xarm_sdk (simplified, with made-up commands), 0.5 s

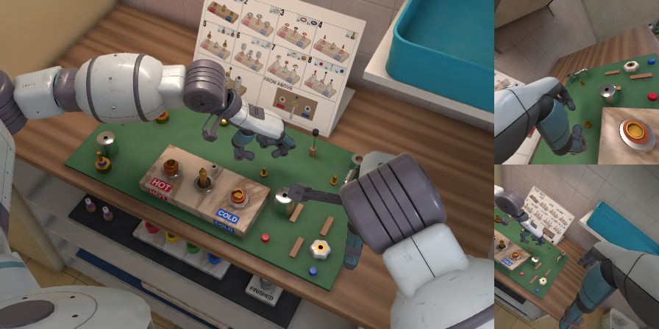R 627 -79 364, 0 0 -100, 90 44 0, 119, tips 21 -14 152, 30 130 154, 6 130 155. L 740 272 73, 0 -1 -100, -83 56 -1, 21, tips 24 -29 133, 25 -87 136, 8 -54 93. Base. Camera 237 -276 1043, 38 46 -80, 76 -65 -1
right.set_servo_cartesian([626.8, -79.0, 364.5, 179.9, -0.1, 116.2])
right.set_gripper_position(850)
right.move_thumb(21.3, -13.6, 151.9)
right.move_index(29.9, 129.6, 153.6)
right.move_middle(5.8, 130.3, 154.5)
left.set_servo_cartesian([739.9, 272.5, 72.6, -179.5, -0.3, -124.4])
left.set_gripper_position(152)
left.move_thumb(24.0, -29.0, 133.2)
left.move_index(25.0, -87.2, 135.7)
left.move_middle(8.5, -54.3, 92.6)
base.move(0.0, 0.0, 0.0)

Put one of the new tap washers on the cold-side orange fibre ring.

right.set_servo_cartesian([627.2, -79.4, 364.1, 180.0, -0.1, 116.2])
left.set_servo_cartesian([739.6, 268.2, 57.5, -179.4, -0.2, -124.4])
left.set_gripper_position(73)
left.move_thumb(24.0, -38.2, 133.2)
left.move_index(26.0, -77.8, 135.6)
left.move_middle(8.5, -54.3, 92.3)
base.move(0.0, 0.1, 0.0)
